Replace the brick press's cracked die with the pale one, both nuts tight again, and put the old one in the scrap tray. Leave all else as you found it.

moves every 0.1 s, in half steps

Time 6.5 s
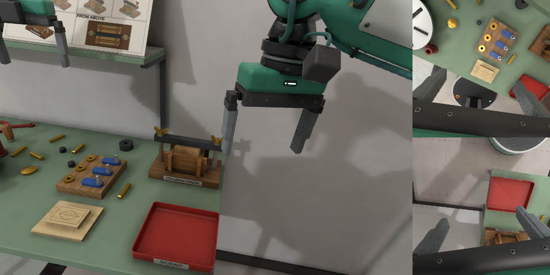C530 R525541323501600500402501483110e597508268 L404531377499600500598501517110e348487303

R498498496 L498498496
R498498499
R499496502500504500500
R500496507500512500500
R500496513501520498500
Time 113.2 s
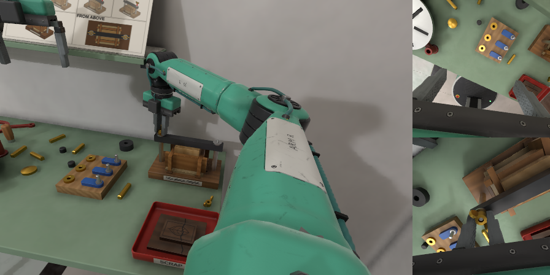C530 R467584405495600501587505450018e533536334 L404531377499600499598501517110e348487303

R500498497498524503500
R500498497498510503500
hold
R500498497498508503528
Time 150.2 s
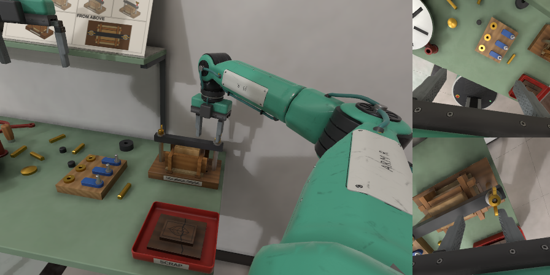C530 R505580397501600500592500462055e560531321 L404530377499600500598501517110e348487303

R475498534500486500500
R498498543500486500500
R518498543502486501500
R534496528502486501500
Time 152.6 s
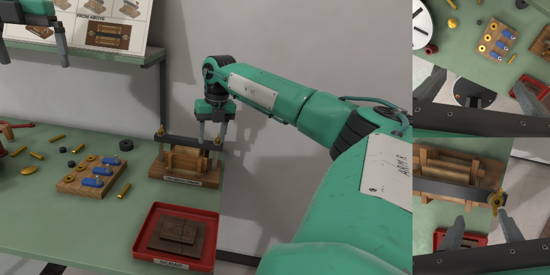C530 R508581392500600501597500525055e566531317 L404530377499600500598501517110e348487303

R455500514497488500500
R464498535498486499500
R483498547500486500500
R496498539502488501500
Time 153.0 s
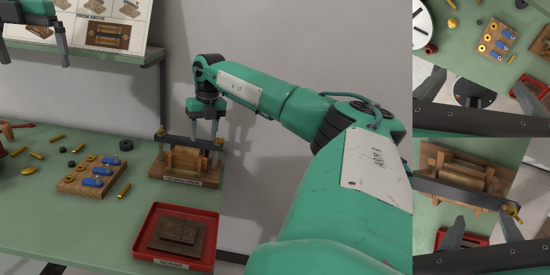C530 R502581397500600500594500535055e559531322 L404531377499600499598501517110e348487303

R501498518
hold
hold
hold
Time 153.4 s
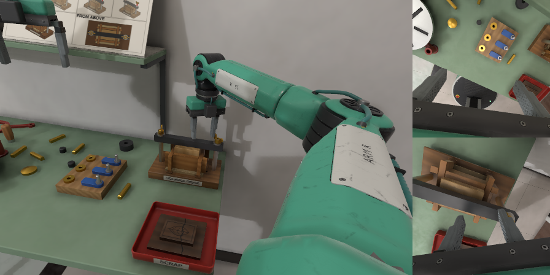C530 R502581400500600500593500537055e557531323 L404531377499600500598501517110e348487303

R518496503500494500500
R537496507500488500500
R547496490500488497500
R547498473500488497500
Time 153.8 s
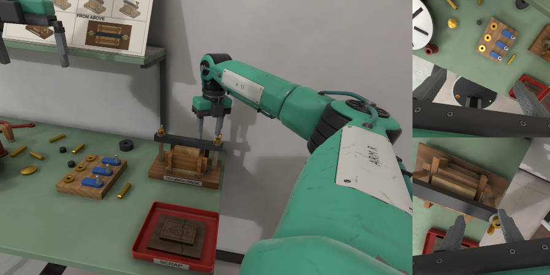C530 R508581400500600500590500544054e560531321 L404531377499600499598501517110e348487303

R539504481500492500500
R528512496
R513512502
R502508501
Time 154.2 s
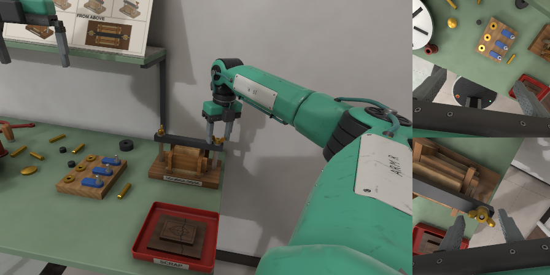C530 R514584399499600500588501547055e564532318 L404530377499600500598501517110e348487303

R498502499
R500498497501500498500
R500496497501500498460
R498496496500500500460
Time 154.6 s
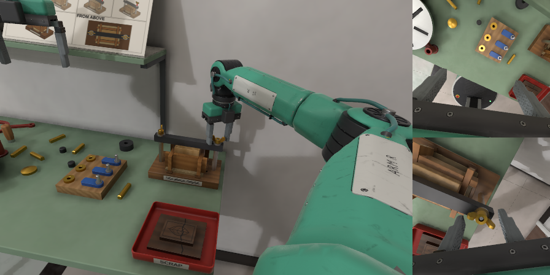C530 R514584399500600500588500547054e564532318 L404531377499600500598501517110e348487303

R497498498500500500460
R497498498500500500468
hold
hold
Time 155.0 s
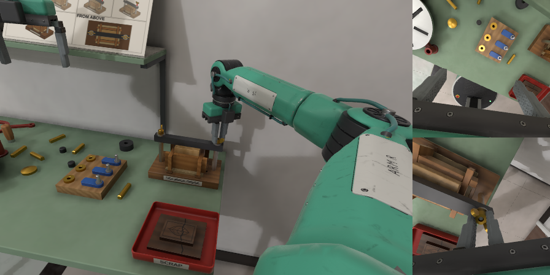C530 R514584399500600500588500547017e564532318 L404531377499600500598501517110e348487303

R497496498500506500500
R497496498500538500500e492494507
R497496498500574500500
R497496498501594498500
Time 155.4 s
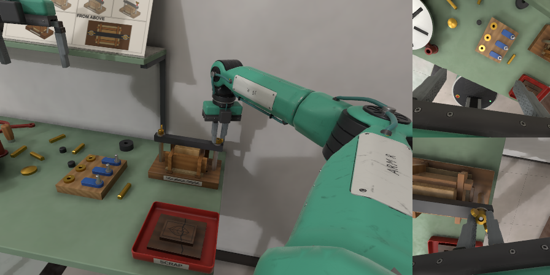C530 R514584399500600500599500512017e564531318 L404531377499600499598501517110e348488303

R498496496501596498500
R498496496503598500500
R498496496503592500500
R498496496500560500500
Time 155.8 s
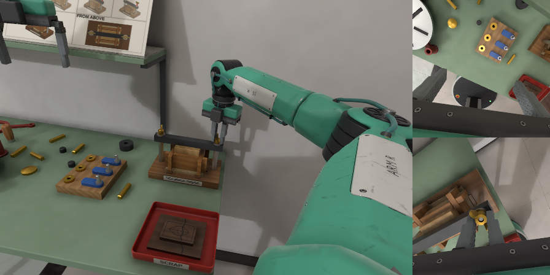C530 R514584399500600500587501450018e564532318 L404531378499600499598501517110e348487303

hold
hold
hold
R499496494498506499528
hold
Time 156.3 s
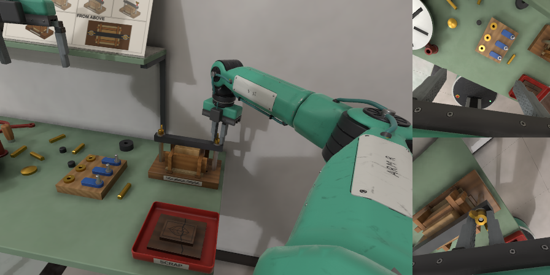C530 R514584399499600500585501447018e564532318 L404531377499600499598501517110e348487303

hold
hold
R498500499
hold
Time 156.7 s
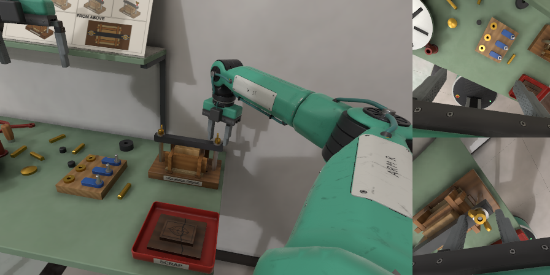C530 R514584399500600500584500445046e564532318 L404531377499600500598501517110e348487303

R497484498
R498458496
R505440486
R517432468
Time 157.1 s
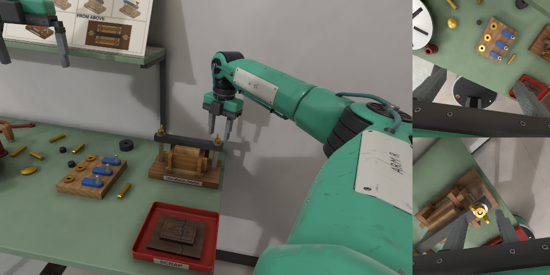C530 R514577398500600500584500445046e565530318 L404531377499600499598501517110e348487303

R529434444
R542442424
R548450411
R552458407500500500500e562488434
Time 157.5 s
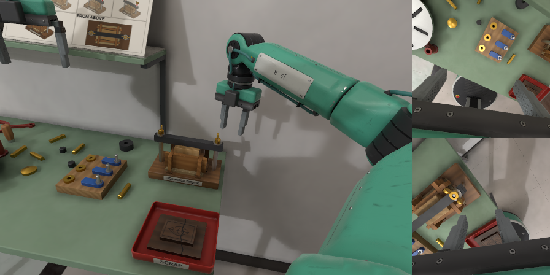C530 R523565384500600500584500445046e577526307 L404531377499600499598501517110e348487303

R546462415e554490438
R534470431e539490447
R522482454e523498469
R508492479e508502489 Le506504502
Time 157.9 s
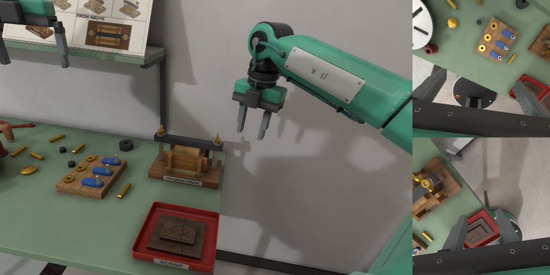C530 R532559370500600501584500445046e586524295 L404531377499600499598501517110e348487303

hold
R500498497
R500496497
hold
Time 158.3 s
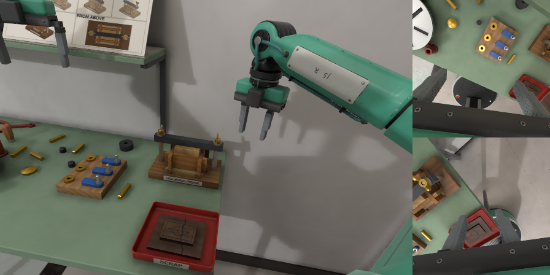C530 R532559369500600500584500445046e587524295 L404531377499600499598501517110e348487303

hold
hold
hold
hold
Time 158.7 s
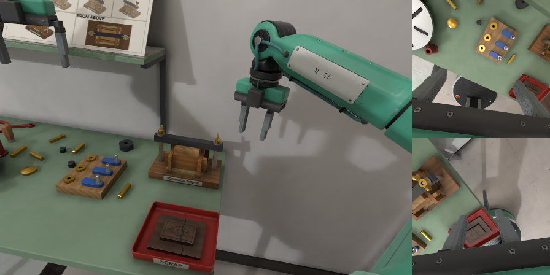C530 R532559369500600500584500445046e587524295 L404531377499600500598501517110e348487303

hold
hold
hold
hold
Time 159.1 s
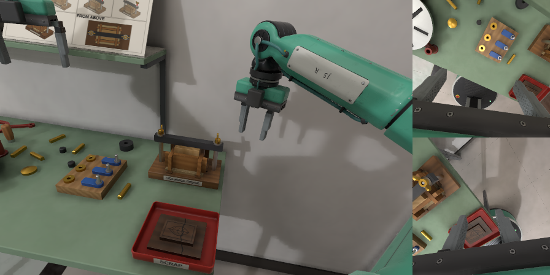C530 R532559369500600500584500445046e587524295 L404531377499600500598501517110e348487303

done
